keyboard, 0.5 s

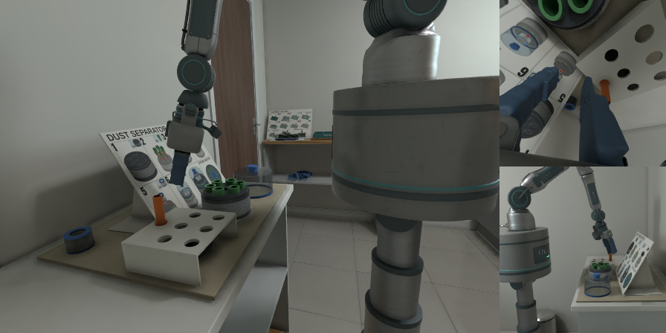R -187 161 582, -30 95 -2, 21 5 -98, 41. Base. Camera 1177, -1 23 97, 100 6 0

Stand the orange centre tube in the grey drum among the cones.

> a21 r34 s70 i1 q10 l8
